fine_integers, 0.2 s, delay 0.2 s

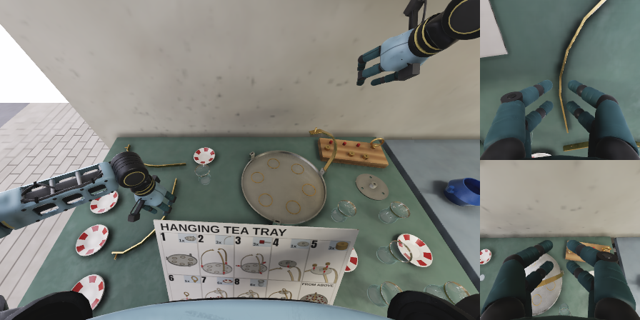R 580 -332 409, 64 0 -76, 0 -100 0, 20, tips 19 -18 131, 19 18 131, -19 18 131, -19 -18 131. L 373 265 60, 0 0 -100, 18 98 0, 21, tips 19 19 131, 19 -19 131, -19 -19 131, -19 18 131. Base. Head 0 52. Camera 128 0 635, 61 0 -79, 0 -100 0
58042,-33151,40882,-29473,25,-10758,1974,1852,-1791,13106,1857,1802,13134,-1857,1780,13130,-1857,-1849,13115,37346,26450,5965,-2882,-31256,53,2138,1858,1901,13100,1857,-1856,13077,-1857,-1855,13077,-1857,1840,13079,0,0,0,-8,9090

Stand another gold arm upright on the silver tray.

58037,-33147,40888,-29473,24,-10758,1965,1852,-1790,13109,1857,1795,13137,-1857,1773,13133,-1857,-1864,13151,37436,26347,5680,-2891,-31263,68,2208,1858,1944,13129,1857,-1891,13086,-1857,-1889,13087,-1857,1873,13088,17,-19,-4,-7,9095
